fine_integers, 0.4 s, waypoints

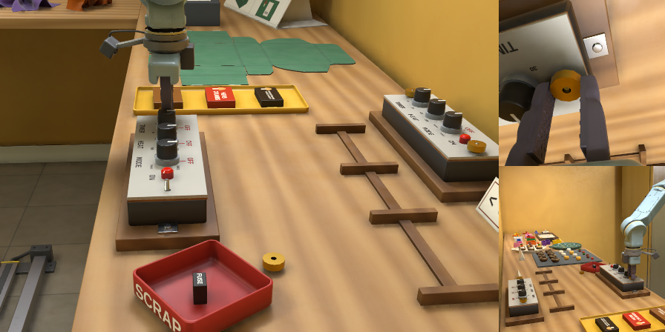R 562 149 82, 0 0 -100, 6 100 0, 23. Camera 571 -777 398, 12 90 -42, 99 -12 3
56190,14861,8159,-917,-31383,-16,2296

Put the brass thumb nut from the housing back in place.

57047,14283,8054,-15279,-27334,-170,1469
